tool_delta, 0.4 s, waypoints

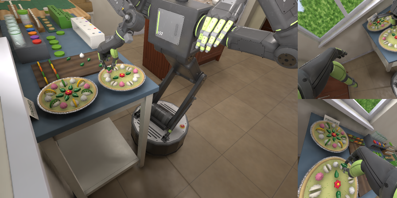R -148 387 618, -3 100 1, -100 -2 -8, 5, tips 15 31 125, 16 58 126, 6 44 72, -10 40 63, -22 39 57. L 210 195 505, 0 100 0, 69 0 73, 96, tips 15 12 123, 21 -106 124, 4 -106 125, -13 -107 122, -28 -104 102. Base. Camera 1339, 5 68 74, 100 -8 0

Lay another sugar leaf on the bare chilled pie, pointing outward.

R514442512501500497495t501505498i501496499m500500500r499500501l500500500 L500500500500500500500
